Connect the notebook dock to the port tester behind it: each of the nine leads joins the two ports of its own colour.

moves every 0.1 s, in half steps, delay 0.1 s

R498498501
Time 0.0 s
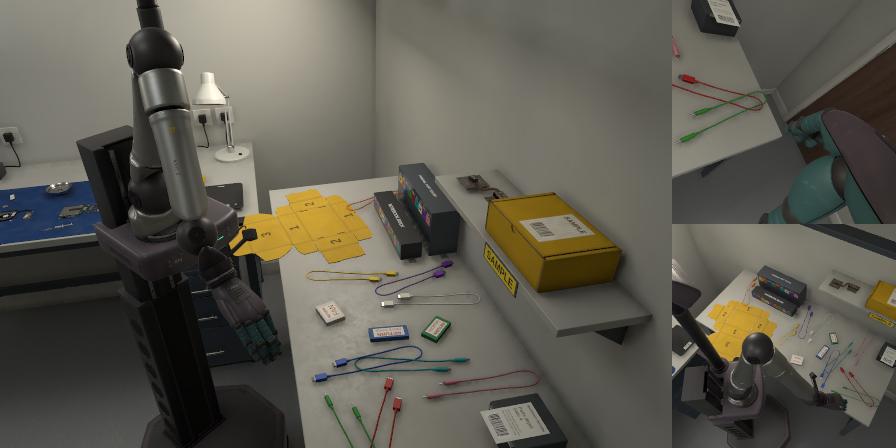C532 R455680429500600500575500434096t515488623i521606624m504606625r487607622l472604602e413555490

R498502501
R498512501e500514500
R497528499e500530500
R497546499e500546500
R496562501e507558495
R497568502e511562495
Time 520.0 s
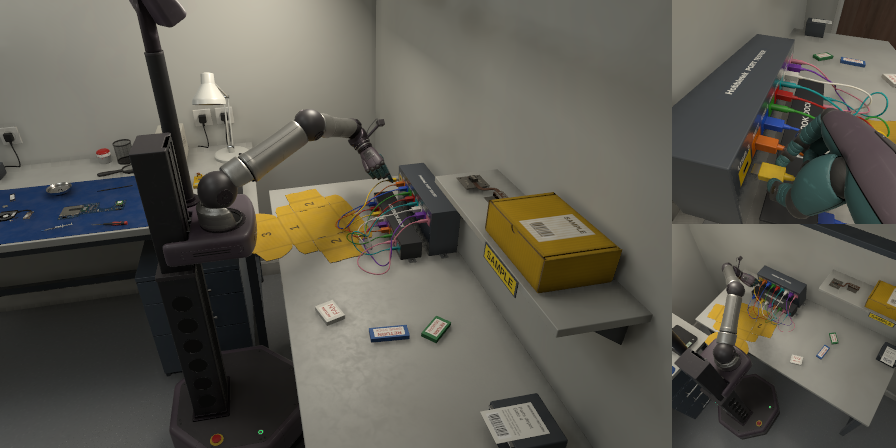C532 R544712662555584496509490401005t515533624i516560626m507545564r490543557l478541552e475641617

R508500497512498492500
R511500498
R510498500505500497500
R507498500
R504498499
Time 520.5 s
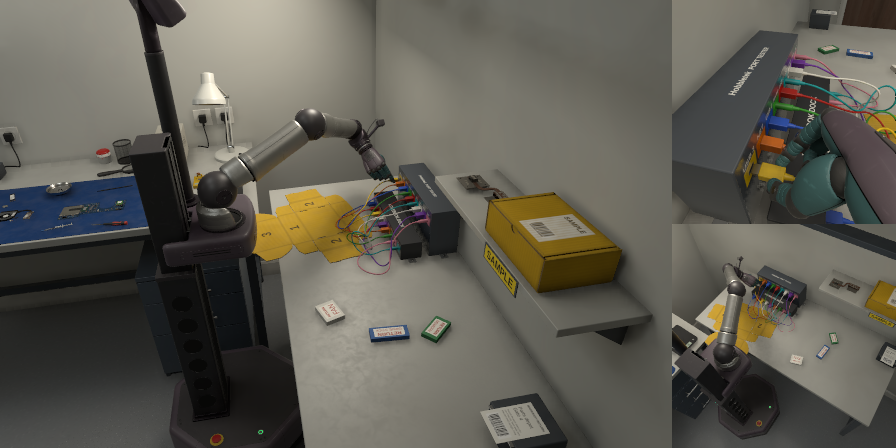C532 R546712662558582501509495401005t515533624i516560626m507545564r490543557l479541552e476640616

hold
hold
Rt501508498i501491497
Rt502509498i502490497
Rt502511497i502488496m500500499r500500499
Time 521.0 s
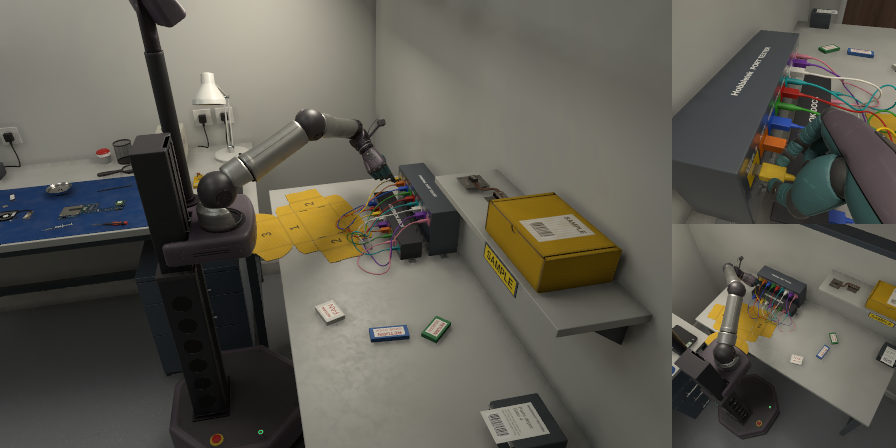C532 R546712663558582501509495401005t515533624i516560626m507545564r490543557l479541552e476640616

Rt503515496i503485495
R501500497502500499500t504523491i504476490m499500500
R501500497502500496500t504527489i504472487
R502500499503502493500i505472487l500501499
R502500499502502492500m500501499
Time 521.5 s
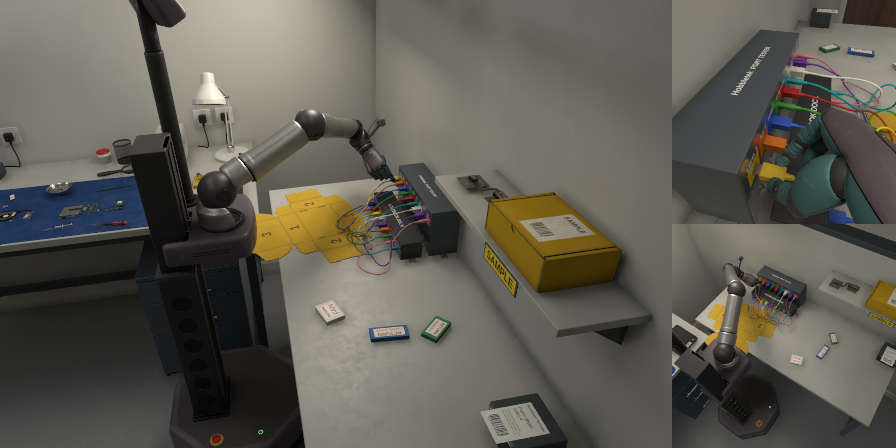C532 R546712663558581502509495401003t515534624i516560626m506545564r490543557l479541552e476640616

R502502499502502489500t505526489
R502502499502502489500
R504504499502502489500
R504502499502502489500
R504502499
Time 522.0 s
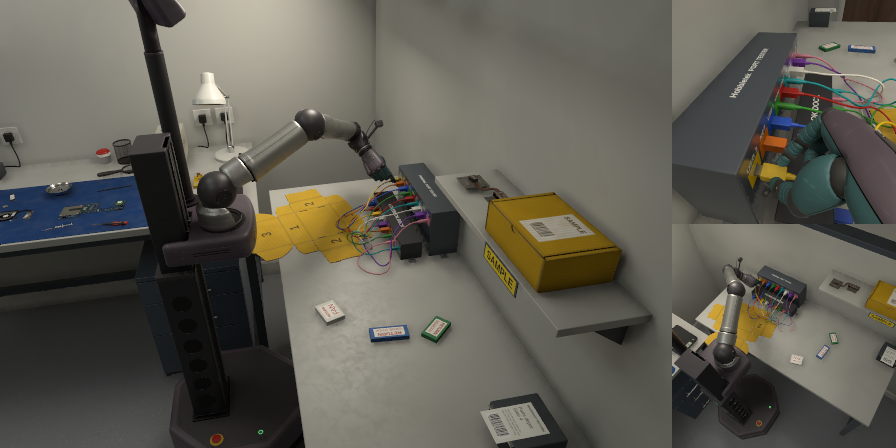C532 R547712663563578501507496400003t514535624i516560626m506545563r490543556l478542551e475640617

hold
hold
R503500498502500499500
hold
hold
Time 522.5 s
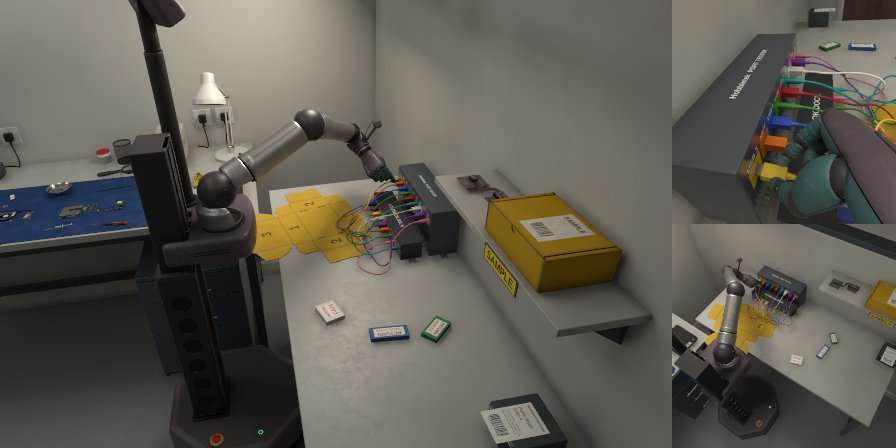C532 R547713663566576501507496400003t514535623i516560626m506545563r490543556l478542551e475641617

R504498499t507528487i506469485
R504500499501500497500t508530486i507468484
R506500501501502494500i507467483
R507500500503502493500
R507500500503502493500
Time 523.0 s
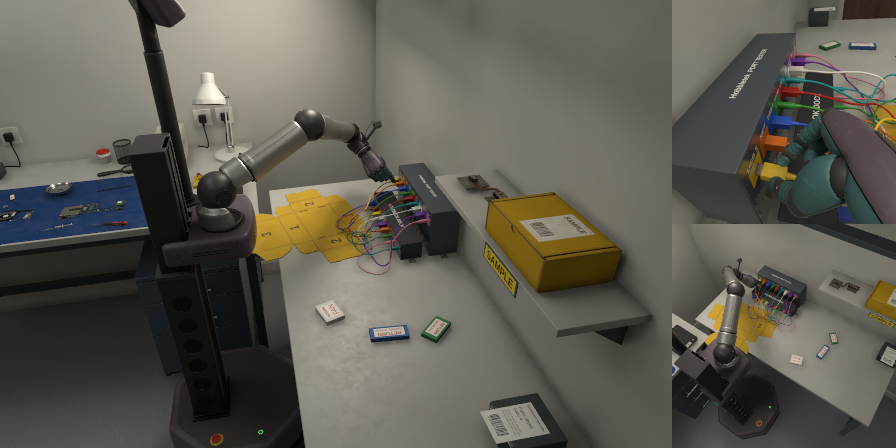C532 R547713663566575501506496400003t514535623i515560626m506545563r490543556l478542551e475641617

R509502499503502493500
hold
hold
hold
hold
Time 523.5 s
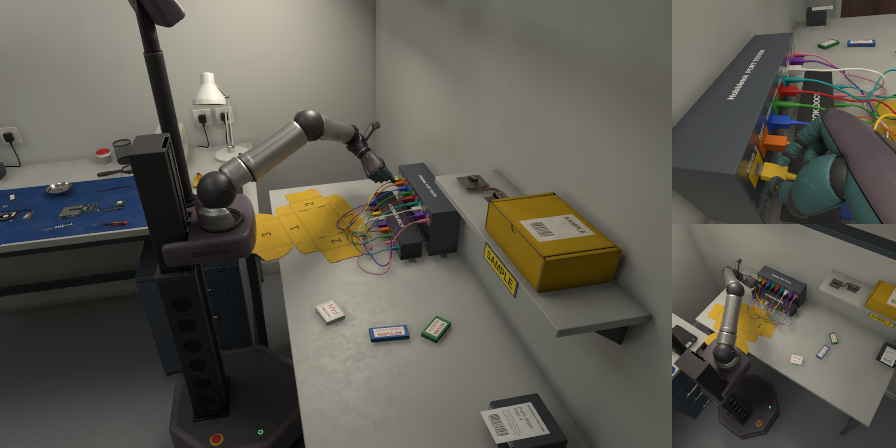C532 R547713663569573501505497400003t514535623i515560626m506545563r490543556l478542551e475641618

R510494500498498511500
R512492499496498522500
R514488500495500532500
R514488500495500535500
R514488500493500536500
R514490500495500535500
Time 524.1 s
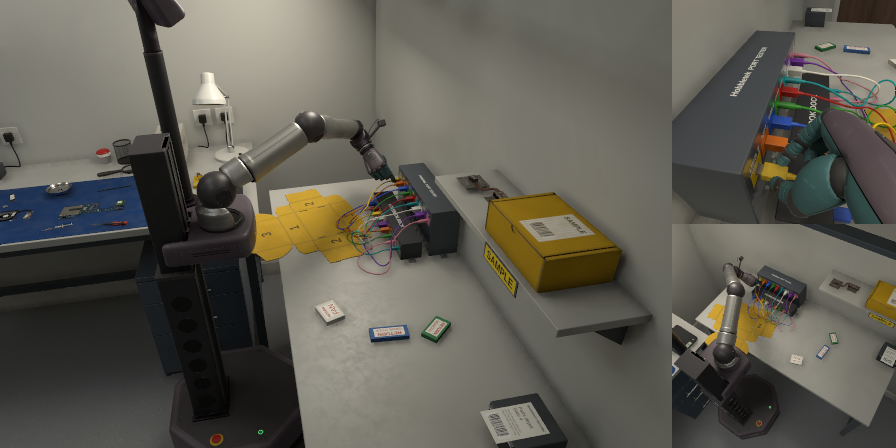C532 R547712663558582499505495400003t514535623i515560626m506545563r490543556l478542551e476643618

R512494499496500527500
hold
hold
hold
hold
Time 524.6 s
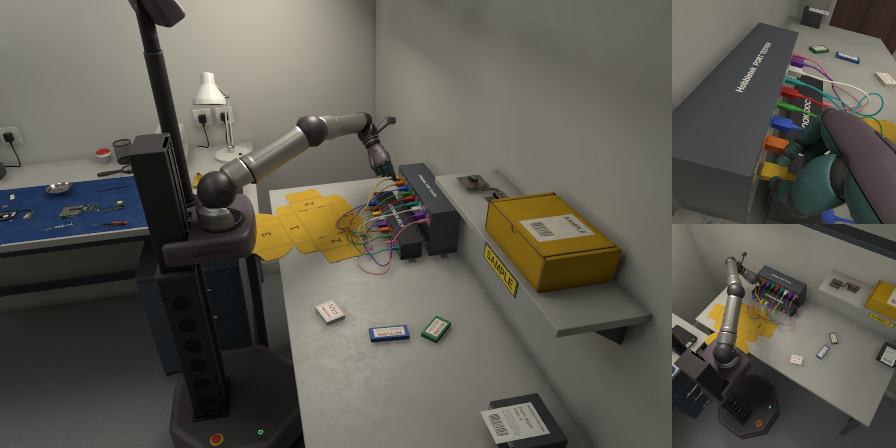C532 R548711663544590497506494400003t514535623i515560626m506545563r490543556l478542551e476647620

hold
R503504498502498489500
R502506496503498476500
R499510496506498467500
R499512496507500461500
R499512496507500461500
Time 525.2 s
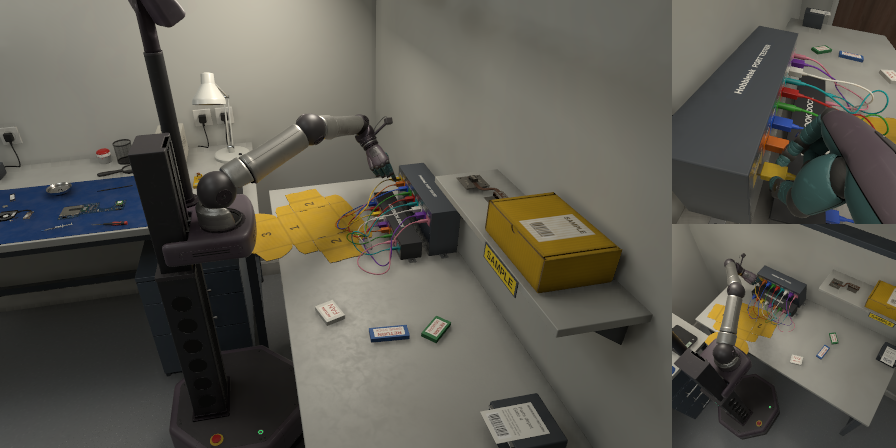C532 R548712663551586498506494400003t514535623i515560626m506545563r490543556l478542551e476644618

R501512497508500463500
R502508496505500472500
hold
hold
hold
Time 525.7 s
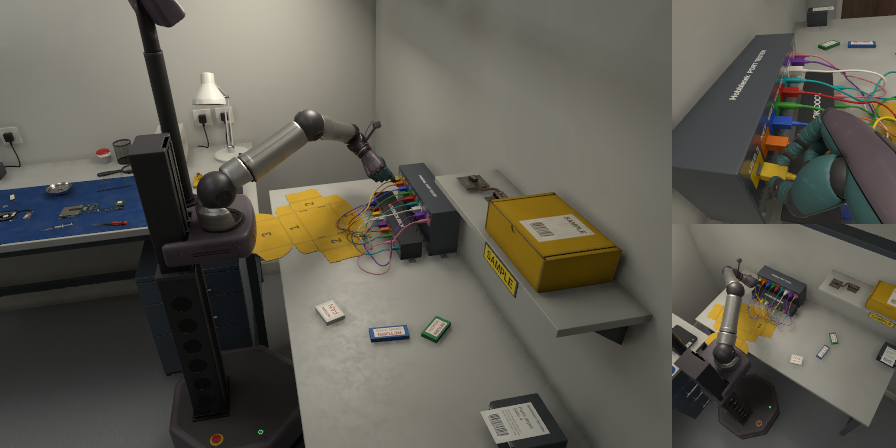C532 R547713663568573501505497400003t515535623i515560626m506545563r490543556l478542551e475641618

hold
R509498499500500510500
R511494498496500522500
R513490498495500532500t508530486
R513488498493500536500
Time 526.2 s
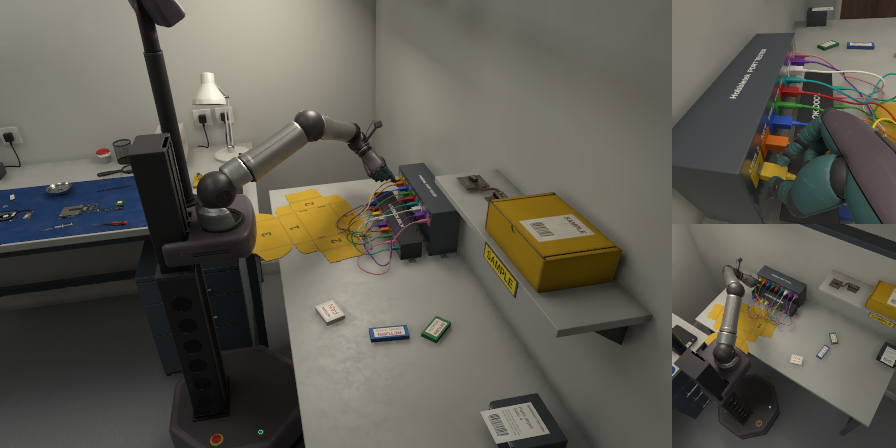C532 R547713663564577500505496400003t515535623i515560626m506545563r490543556l478542551e475642618

R516488499494500538500
R516488499495500535500
R513492498496500527500
hold
hold
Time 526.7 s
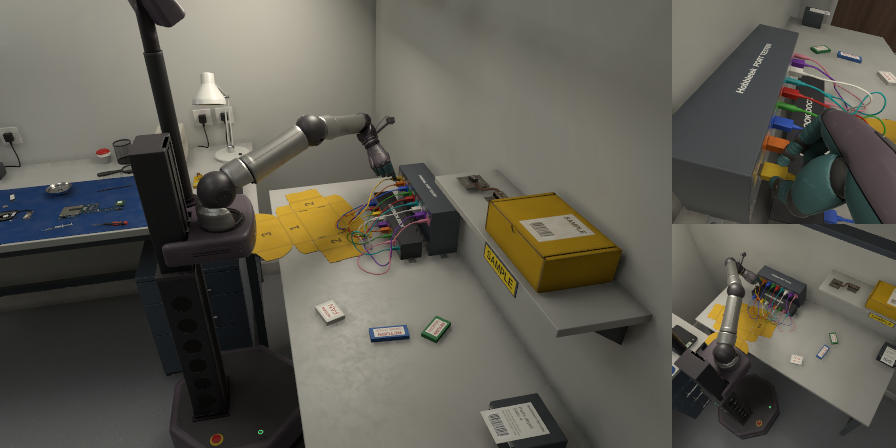C532 R548711663545589497506494400003t515535623i515560626m506545563r490543556l478542551e476646619

hold
hold
hold
R505504497501500487500
R504508495505500475500
R502510496506500467500
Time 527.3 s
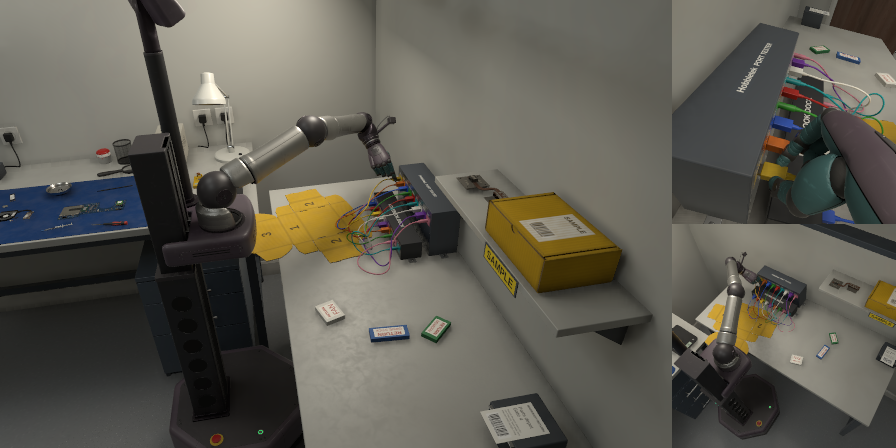C532 R548711663545589497506494400003t515535623i515560626m506545563r490543556l478542551e476647620

R501512494508500463500
R502512496507500461500
R504512495508500463500
R505508497505500472500
R505504497
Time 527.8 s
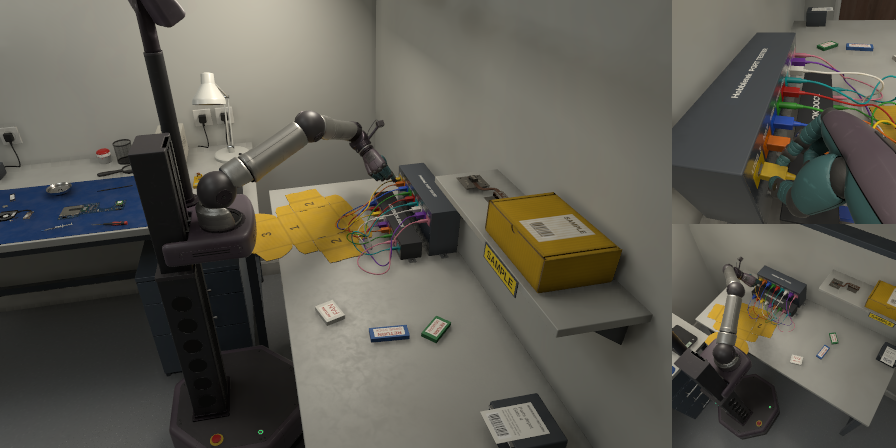C532 R548713663565576501505497400003t515535623i515560626m506545563r490543556l478542551e476642618

hold
hold
hold
R509498496498500511500
R512494497496500522500
R515492497495500532500
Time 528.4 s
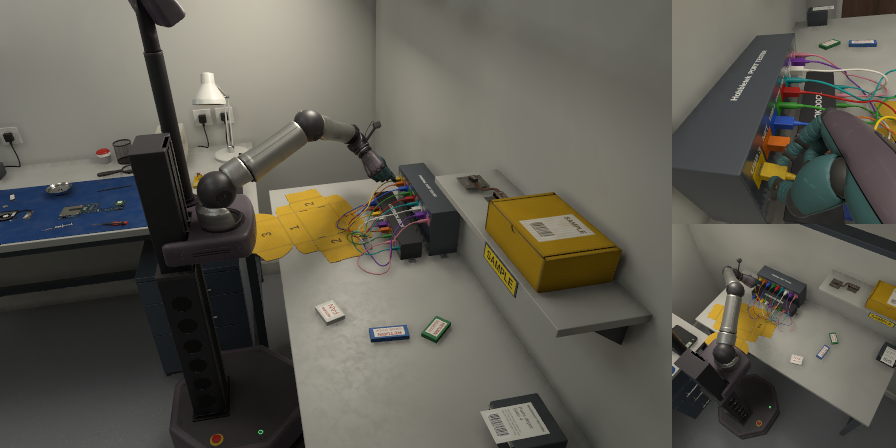C532 R548713663568573501505497400003t515535623i515560626m506545563r490543556l478542551e475642618

R515490497495500535500
R518490498493500536500
R515492497493500536500
R512494497496500527500
hold
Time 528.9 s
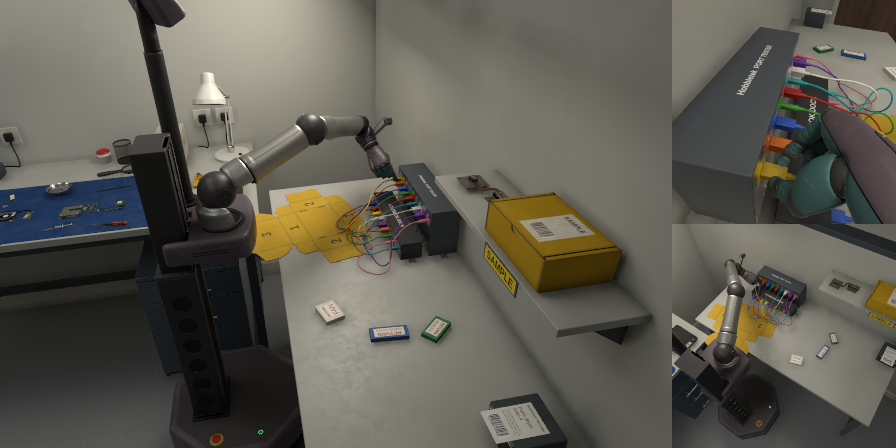C532 R549712663550587498506494400003t515535623i515560626m506545563r490543556l478542551e476646619

hold
hold
hold
R505500497502500489500
R505502497502500479500
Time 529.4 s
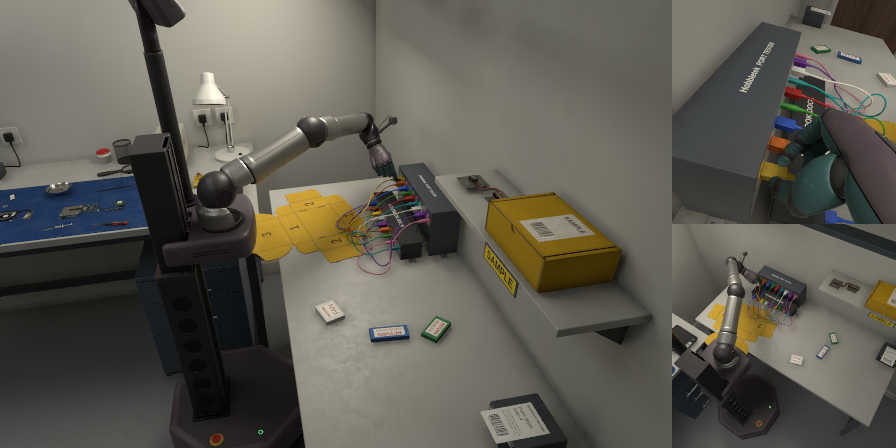C532 R549711663543590497506494400003t514535623i515560626m506545563r490543556l478542551e476648620

R504504495505500472500
R504506495505500472500
hold
R507504495502500489500
R507502495501500494500
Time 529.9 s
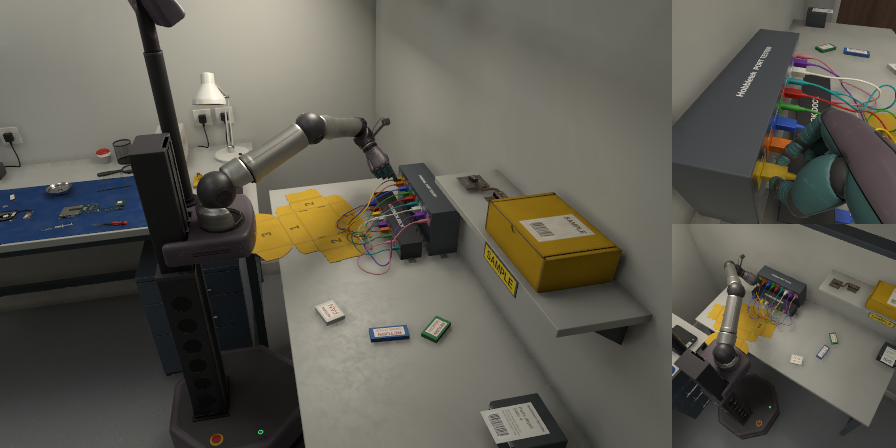C532 R549712663556583499506495400003t514535623i515560626m506545563r490543556l478542551e476644618

hold
Rt510530486
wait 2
R505502497
R499502496
R495502496
R492500496t507523491i505474489
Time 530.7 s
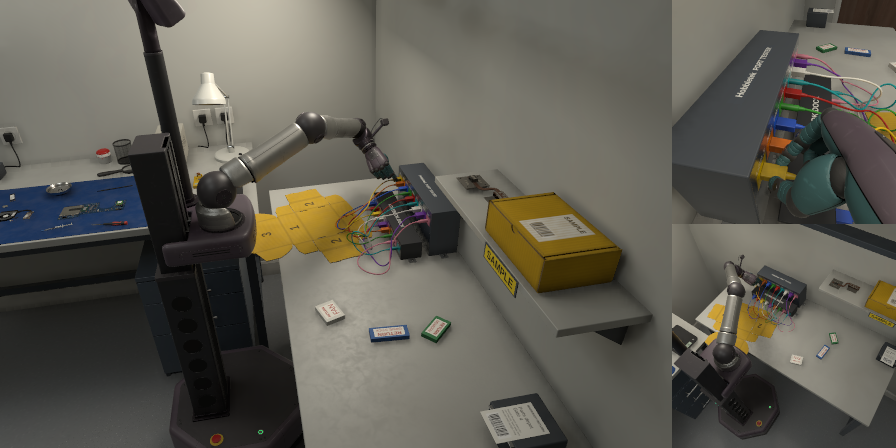C532 R549712663557582500506495400003t515535623i515560626m506545563r490543556l478542551e476643618

Rt502508497i501491497
R495500496t499499500i500501500
Rt499497500i499503500
Rt499497500i499504500
Ri500503500
